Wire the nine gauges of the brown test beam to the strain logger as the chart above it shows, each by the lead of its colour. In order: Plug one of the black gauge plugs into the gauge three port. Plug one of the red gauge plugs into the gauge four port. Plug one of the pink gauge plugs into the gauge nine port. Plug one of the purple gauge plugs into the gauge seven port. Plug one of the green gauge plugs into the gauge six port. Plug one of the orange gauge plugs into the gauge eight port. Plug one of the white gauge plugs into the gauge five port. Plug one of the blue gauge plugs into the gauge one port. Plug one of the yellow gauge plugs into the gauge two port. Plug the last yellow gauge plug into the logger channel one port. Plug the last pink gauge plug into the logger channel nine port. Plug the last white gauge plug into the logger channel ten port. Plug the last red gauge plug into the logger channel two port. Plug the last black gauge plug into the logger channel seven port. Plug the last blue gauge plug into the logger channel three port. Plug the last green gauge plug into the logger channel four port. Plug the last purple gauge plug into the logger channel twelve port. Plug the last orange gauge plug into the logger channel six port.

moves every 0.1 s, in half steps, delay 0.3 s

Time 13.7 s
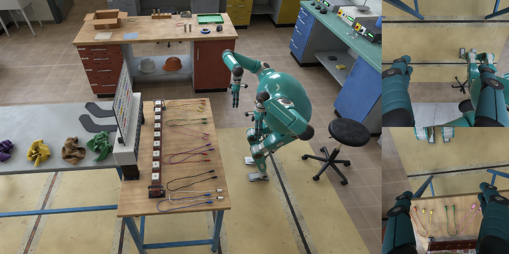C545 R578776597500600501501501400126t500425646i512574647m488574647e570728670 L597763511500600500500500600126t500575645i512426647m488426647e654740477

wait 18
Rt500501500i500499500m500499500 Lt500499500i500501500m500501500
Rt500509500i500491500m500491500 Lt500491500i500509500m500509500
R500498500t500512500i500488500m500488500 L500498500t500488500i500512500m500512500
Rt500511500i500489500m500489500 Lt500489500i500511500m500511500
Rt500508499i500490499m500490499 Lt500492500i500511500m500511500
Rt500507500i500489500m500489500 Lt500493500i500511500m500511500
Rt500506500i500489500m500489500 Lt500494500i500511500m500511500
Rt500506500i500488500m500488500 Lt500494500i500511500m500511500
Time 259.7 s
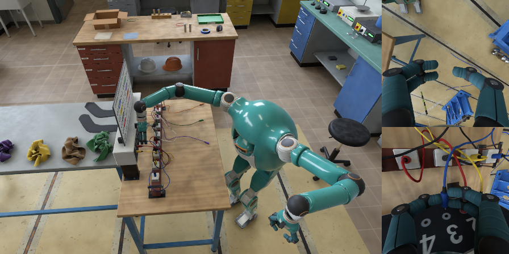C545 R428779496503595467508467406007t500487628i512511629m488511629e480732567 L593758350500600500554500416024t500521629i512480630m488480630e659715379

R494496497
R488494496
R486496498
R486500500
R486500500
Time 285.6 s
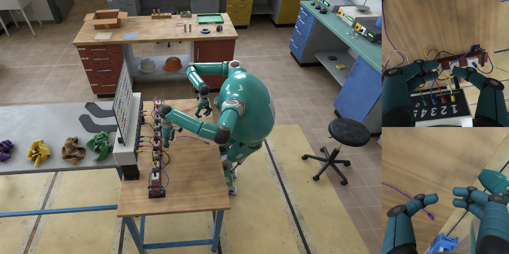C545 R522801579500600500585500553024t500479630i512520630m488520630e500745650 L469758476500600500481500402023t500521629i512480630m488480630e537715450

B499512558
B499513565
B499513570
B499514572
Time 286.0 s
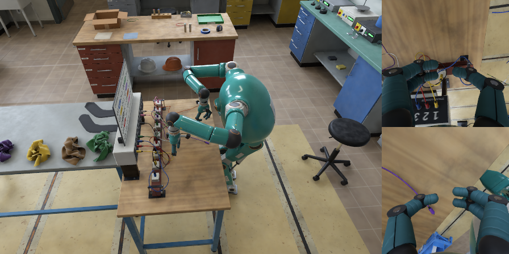C545 R522801566500600500577500564024t500479630i512520630m488520630e491745633 L484758456500600500495500400023t500521629i512480630m488480630e554715440

B500514570
B500513565
B499511557
B499509547
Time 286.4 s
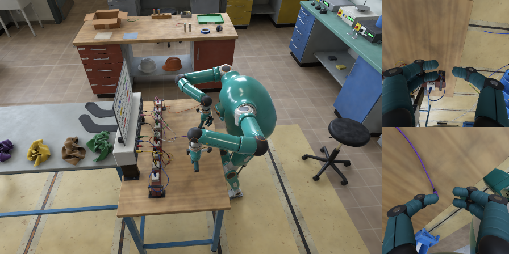C545 R526801546500600500561500579024t500479630i512520630m488520630e481745605 L512758431500600500517500401023t500521629i512480630m488480630e584715430

B500506535
B500504520
L498500502
hold
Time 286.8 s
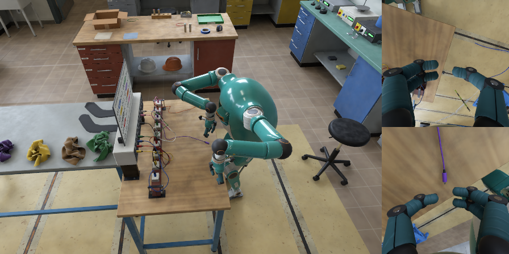C545 R531801532500600500548500587024t500479630i512520630m488520630e477745585 L535758417500600500531500405023t500521629i512480630m488480630e606715427

hold
hold
hold
R493516505
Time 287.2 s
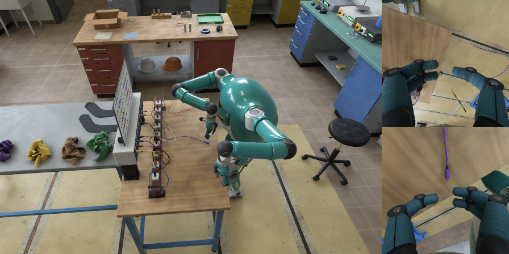C545 R531801532500600500548500588024t500479630i512520630m488520630e477745583 L536758416500600500532500405023t500521629i512480630m488480630e608715427

R488534513500502500500
R484548516
R482558516500504502500
R486564512
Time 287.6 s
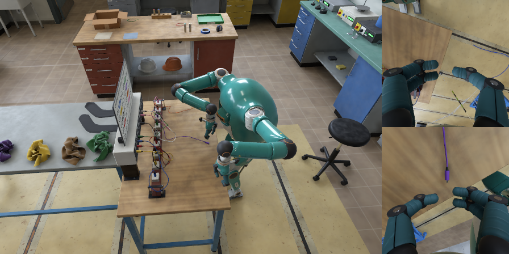C545 R530804533500600500548500588024t500479630i512520630m488520630e477747585 L536758416500600500532500405023t500521629i512480630m488480630e608715427

R493564507498504500500
R497552504
R500538502
R500528500
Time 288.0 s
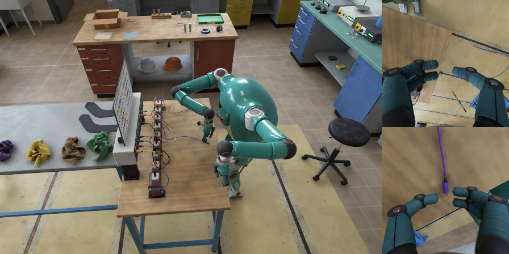C545 R527816535500600500550500587024t500479630i512520630m488520630e476753589 L536758416500600500532500405023t500521629i512480630m488480630e608715427

R500522500
R500518500
R500514500
hold
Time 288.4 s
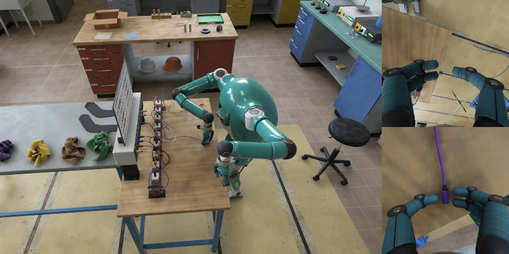C545 R527825536500600499551501586024t500479630i512520630m488520630e477759591 L536758416500600500532500405023t500521629i512480630m488480630e608715427

R500504500
Ri500500501
Rm500500501
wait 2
Rt500505500i500496501m500496501
hold
Ri500496501m500495501
Rt500503500i500495500m500495500
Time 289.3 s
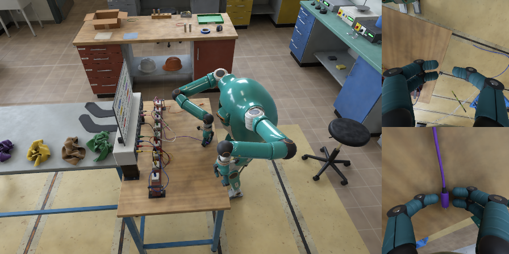C545 R527826536500600499551501586023t500480629i512520630m488520630e477760591 L536758416500600500532500405023t500521629i512480630m488480630e608715427

Rt500503500m500495500
Ri500496500m500495500
Rt500498500i500496501m500498501
Rt500502498i500498499m500498499
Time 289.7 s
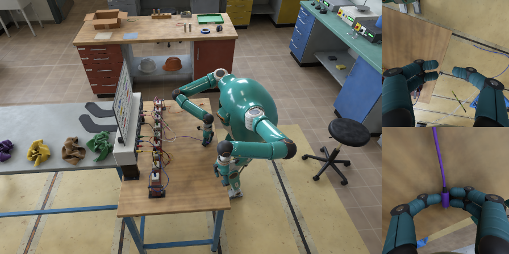C545 R527826536500600499551501586012t500485629i512514630m488514630e477760591 L536758416500600500532500405023t500521629i512480630m488480630e608715427

Rt500510494i500492496m500493496
Rt500518488i500488492m500487492
Rt500518488i500487492m500486492
Rt500517489i500485492m500485492
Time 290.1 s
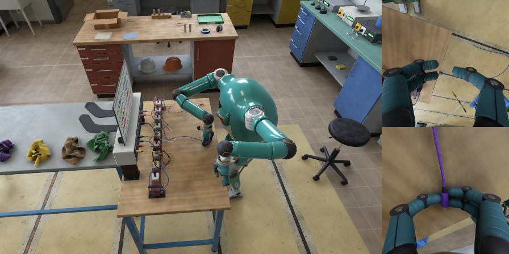C545 R527826536500600499551501586010t500485628i512512629m488512629e477760591 L536758416500600500532500405023t500521629i512480630m488480630e608715427

hold
hold
R498478500
R496450499
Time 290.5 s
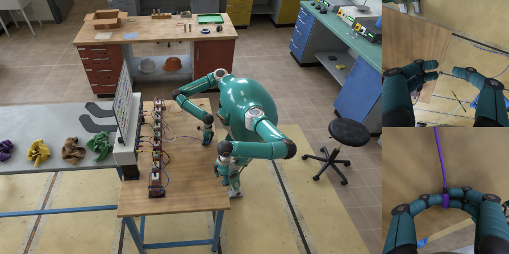C545 R527827536500600499551501586007t500487628i512512629m488511629e477760591 L536758416500600500532500405023t500521629i512480630m488480630e608715427

R492416503500508500500
R485394508500518500500
R476390513500536500500
R470398516502552498500
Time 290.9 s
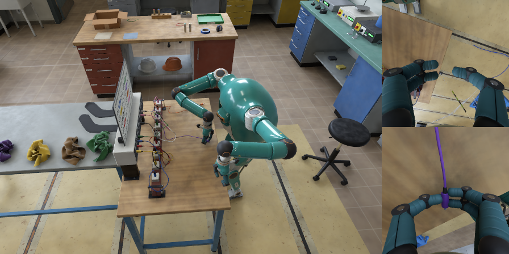C545 R526816536500600499553501585007t500487628i512512629m488511629e476754591 L536758416500600500532500405023t500521629i512480630m488480630e608715427

R463410517502560498500
R461422519500562500500
R459434521500560500500
R457440520500560498500
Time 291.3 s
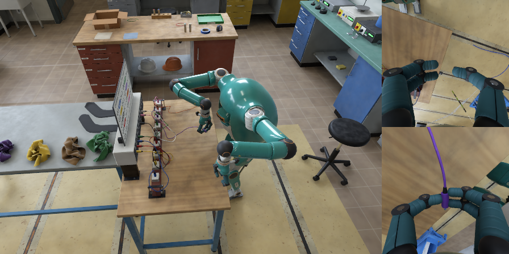C545 R520793539500600499579501561007t500487628i512512629m488511629e473740597 L536758416500600500532500405023t500521629i512480630m488480630e608715427

R453446522500560498500
R448452525502560500500e499462552
R441456531502562500500e503462557
R437460532500562500500
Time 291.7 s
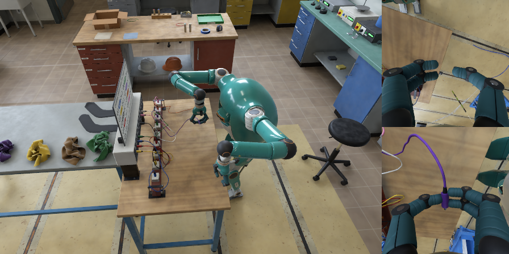C545 R510780544500600499598500519007t500487628i512512629m488511629e472732608 L536758416500600500532500405023t500521629i512480630m488480630e608715427

R431466535500560500500
R426470539500560500500
R420472544500560500500
R413476547500560498500
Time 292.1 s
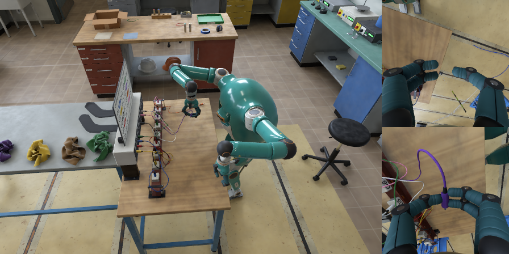C545 R498772550500600500597500477007t500487628i512512629m488511629e472726617 L536758416500600500532500405023t500521629i512480630m488480630e608716427

R405482550500558500500
R396486555502558500500e515492550
R394488556500556500500e515490540
R394492554500550502500e512496532
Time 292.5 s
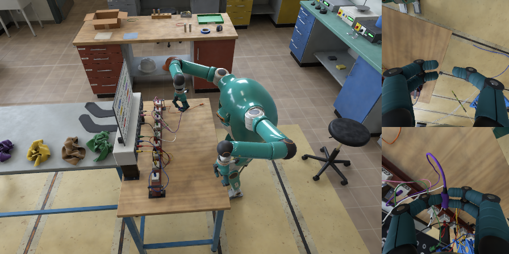C545 R477765561500600500573500432007t500487628i512512629m488511629e476723634 L536758416500600500532500405023t500521629i512480630m488480630e608715427

R394500554502550502500e507502521
R392506554500550500500
R392518554500548500500
R397526549502542502500
